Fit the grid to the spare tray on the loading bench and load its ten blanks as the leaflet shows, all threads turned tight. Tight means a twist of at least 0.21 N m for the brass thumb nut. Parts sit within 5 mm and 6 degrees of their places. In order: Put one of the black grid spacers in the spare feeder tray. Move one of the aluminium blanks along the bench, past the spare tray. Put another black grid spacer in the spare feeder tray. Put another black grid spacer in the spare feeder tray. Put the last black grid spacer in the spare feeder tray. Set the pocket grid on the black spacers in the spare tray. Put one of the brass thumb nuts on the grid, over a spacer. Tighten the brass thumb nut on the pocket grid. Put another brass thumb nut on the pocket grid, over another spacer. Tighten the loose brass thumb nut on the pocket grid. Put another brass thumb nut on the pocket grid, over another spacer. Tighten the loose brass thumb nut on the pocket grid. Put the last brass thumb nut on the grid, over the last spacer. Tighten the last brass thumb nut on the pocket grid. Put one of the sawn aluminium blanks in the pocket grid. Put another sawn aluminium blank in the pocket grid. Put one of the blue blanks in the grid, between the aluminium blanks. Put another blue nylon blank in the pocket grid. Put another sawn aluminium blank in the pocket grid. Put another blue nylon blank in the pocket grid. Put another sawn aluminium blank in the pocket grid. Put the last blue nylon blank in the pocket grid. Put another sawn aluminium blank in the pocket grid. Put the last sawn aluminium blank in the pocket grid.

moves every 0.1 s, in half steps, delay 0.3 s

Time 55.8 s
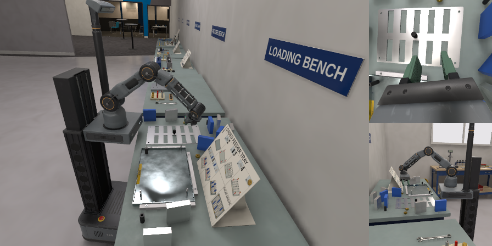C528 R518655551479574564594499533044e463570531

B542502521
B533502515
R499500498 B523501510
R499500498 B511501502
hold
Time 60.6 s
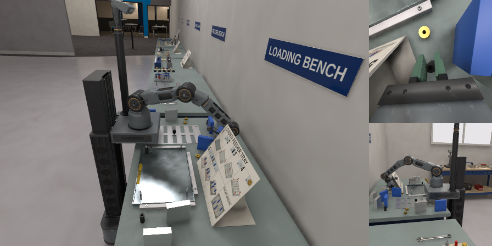C528 R543678507442581504507500600019e503594523

R503386507
R501376502
R500372500
R499370498
R494374496501498502500
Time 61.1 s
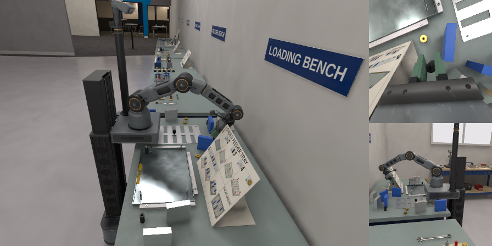C528 R545653511442581504507500600019e498581527

R471386482500490500500
R442408465500482500500
R414446449501472502500
R398480436501464502500
R391502426498460501500
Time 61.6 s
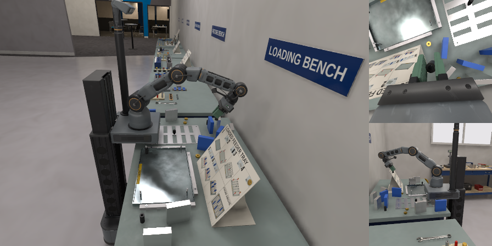C528 R543620510442582503504500600019e490569528

R395510420498458501500
R410524409498458501500
R429538397500458500500
R451550388500460500500
R470560385498462501500
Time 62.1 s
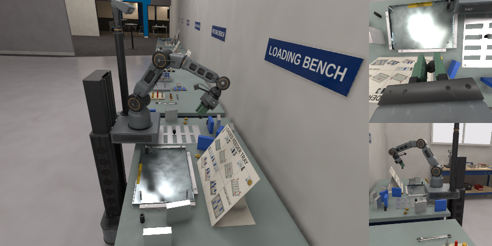C528 R514615491445582483470500595019e465549528

R487568386498464501500
R498572386498466501500
R507574387499470498500
R512576387499470498500
R512576389497470499500
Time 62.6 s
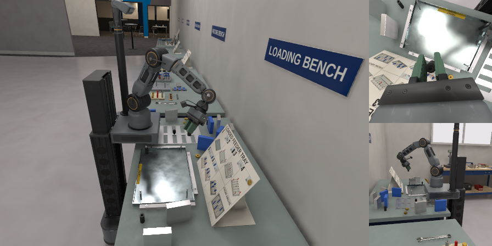C528 R504629462453581465440500580019e465552519

R514578392498472501500
R512586408500476500500
R509594427499480498500
R505584459
R502564484
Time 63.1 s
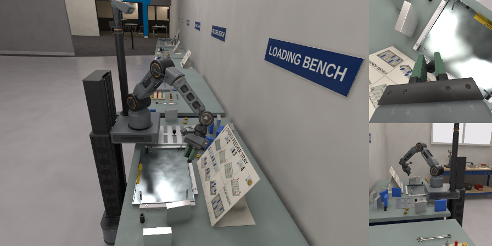C528 R507649433463581454422500563019e473565503

R503538497500498500500
hold
hold
hold
R492510490
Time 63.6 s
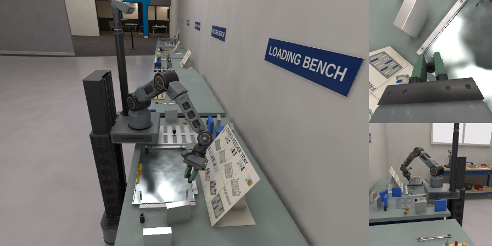C528 R508665425467581452418500557019e477573497

R484520483
R483526481
R490524487
R495524493
R499520498
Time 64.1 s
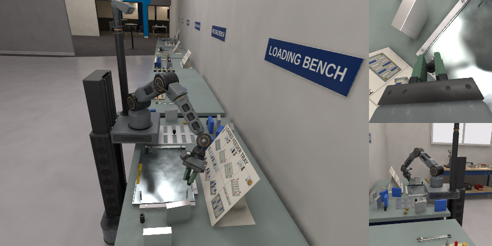C528 R506667424467581452418500557019e476574495

R500514500
hold
hold
hold
R500520500
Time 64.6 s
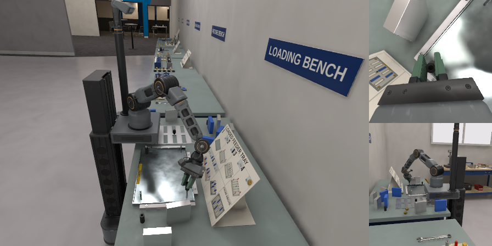C528 R505673422467581452418500557019e477578493

R500542500
R500554500
R500552500
R498540501
R500526500
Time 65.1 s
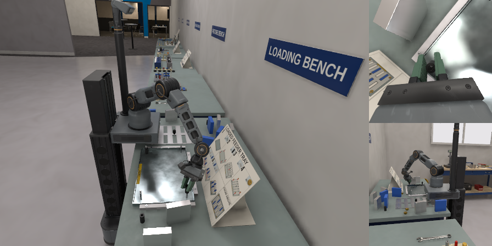C528 R505678422467581452418500557019e478580492

R500512500
hold
R500500500
hold
R500500500500500500513
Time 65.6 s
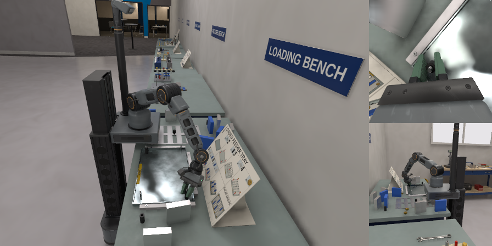C528 R505686422467581451418500557019e480586490

hold
hold
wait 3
R500496500
R500474500
R497448499500500500512
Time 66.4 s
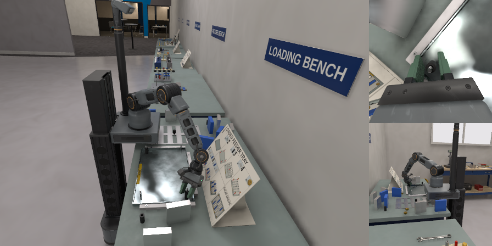C528 R505686422467581452418500557032e480586490

R482424488505506496500
R460418476511512491500
R430444457522522484500
R410478444528530478500
R399496434528532473500
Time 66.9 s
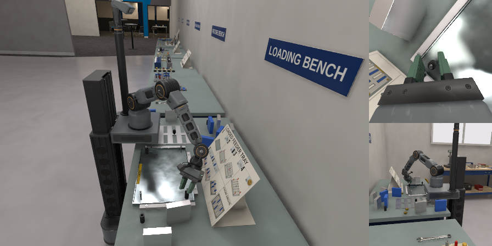C528 R504676421467582453419501558032e477580491

R399500434527532471500
R399502434526532470500
R402506437524532468500
R410514440520530470500
R422526448515526474500
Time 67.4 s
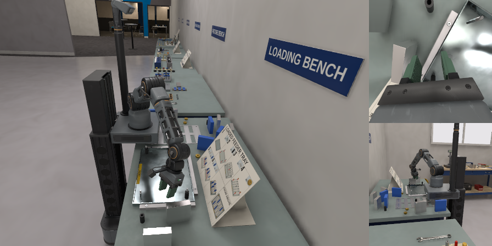C528 R480669407477595480436501577044e460577482

R451542466508516484500
R480546484503508492500
R497530497
hold
hold
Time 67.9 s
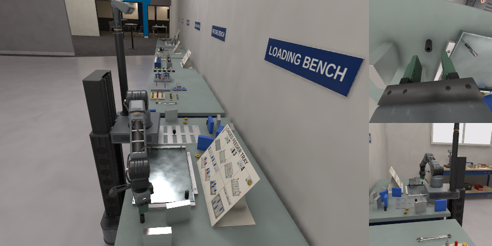C528 R459674393500600500456500590044e445590469

hold
hold
hold
R504522498
R507544497500500500460
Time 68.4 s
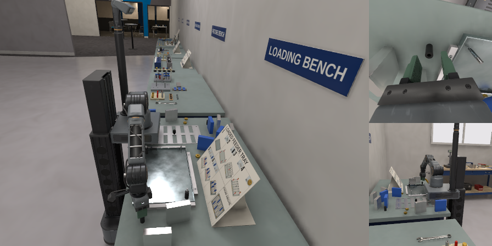C528 R458678392501600500457500590044e445593468

R507556497500500500460
R504548498500500500460
R501530502
R500510500500500500460
hold
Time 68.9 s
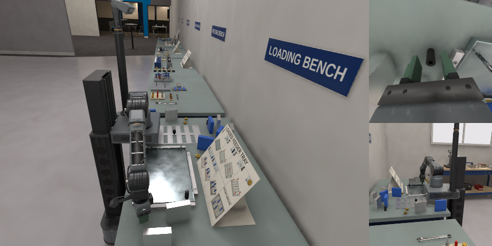C528 R459687392500600500457500590044e445599467

hold
hold
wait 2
R499478503
R499456507500502500500
R491438532500512500500
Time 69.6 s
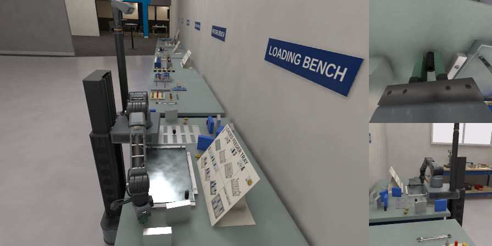C528 R459689392500600500457500590018e446601466

R486434560500522500500
R481430579500528500500
R478432589502532499500
R478442587503532501500
R478454578503528501500
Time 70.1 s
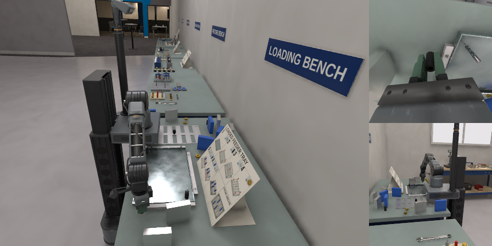C528 R458678398501600499464501593018e444586471

R485484554503518501500
R494510526502510499500
R499518509
R501508502500502500500
hold
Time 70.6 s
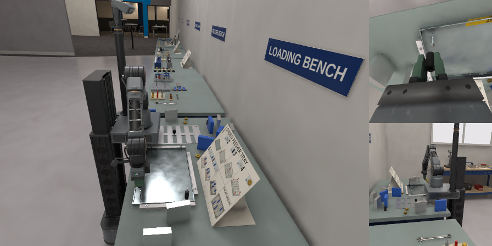C528 R453665418500600499488501599018e441565485

hold
R499512498
R499524498
R499526498
R500522500
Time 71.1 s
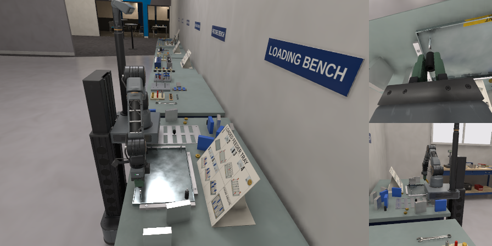C528 R453668419501600500491500600018e441565485

R501520502
R500518500
hold
R500504500
hold
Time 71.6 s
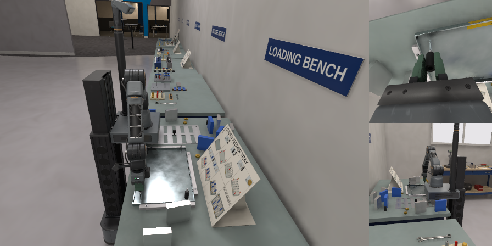C528 R453674419501600500491500600018e442569482

hold
R500520500
R500542500
R500554500
R500552500
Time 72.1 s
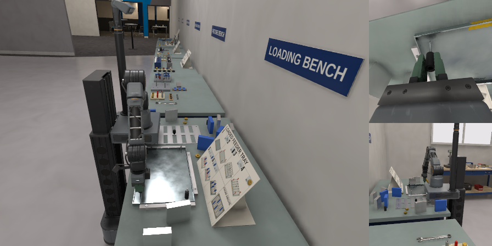C528 R453675419501600500491500600018e442569481

R500538500
R500524500
R500512500
hold
hold
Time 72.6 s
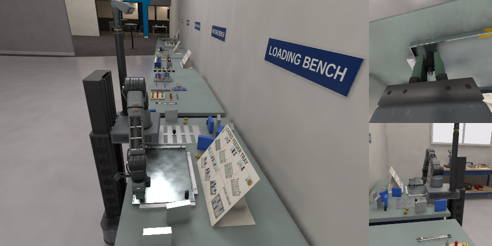C528 R453688419501600500491500600018e443576476

R500500500500500500514
hold
hold
hold
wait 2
R500496500
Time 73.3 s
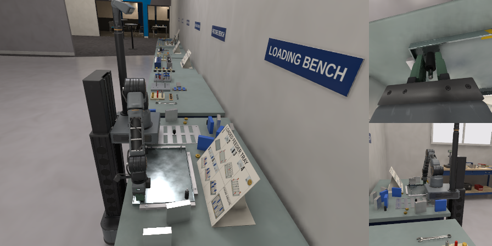C528 R453689419501600500491500600028e443577476

R500474500
R502448504500498500512
R511418515500496500500
R522406532500492500500
R541424563500484500500
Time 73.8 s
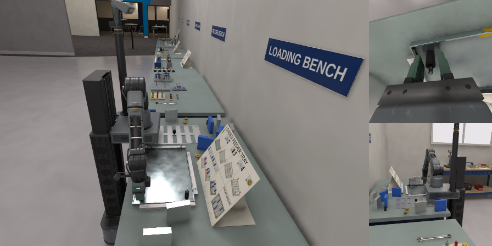C528 R453685419501600500491500600032e443576477

R559454590501476502500
R569474603501472502500
R570482605502470499500
R568484606502470499500
R570484607502472499500
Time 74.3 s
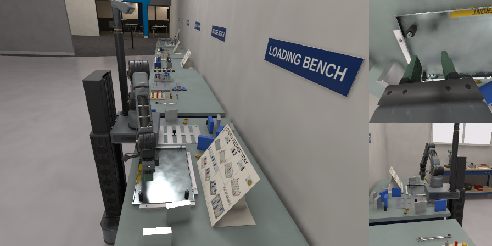C528 R463667434500600499477501597044e445560491

R570484607500472500500
R570484607500472500500
R570484607502472499500
R570484607502470499500
R570484605502470499500
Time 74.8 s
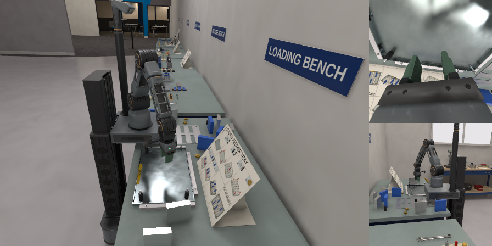C528 R482663462500600499452501588044e451550508

R568486606502470499500
R568486611500472500500
R565488609499472503500
R561488611497470503500
R559490612495470504500
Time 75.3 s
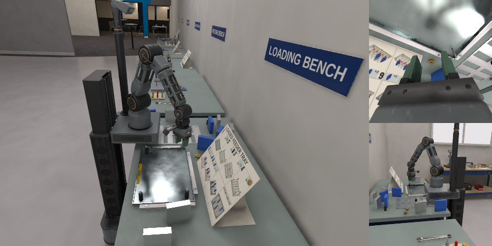C528 R500658490500600499431501572044e454546523

R556492613492470506500
R554494614490470506500
R552496615490470506500
R550496616488470507500
R547498619483470507500
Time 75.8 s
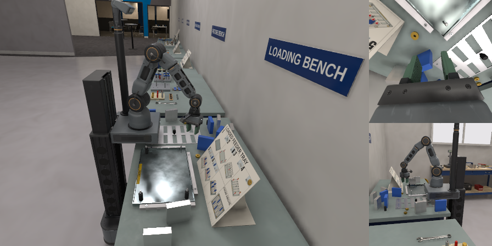C528 R516655519496600492414501551044e459546534

R545500618481470506500
R543500619481470506500
R543500619480470504500
R543500619481470501500
R543500619481470501500
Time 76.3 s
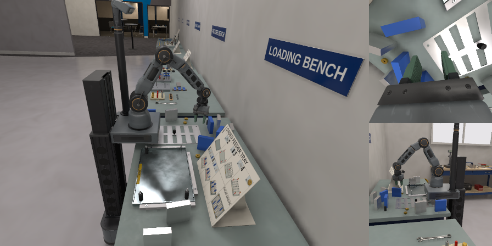C528 R529654550494597476403500526044e468550548

R544498616479470502500
R544500616478470500500
R544500616480470498500
R542502617481470497500
R541520609481472495500
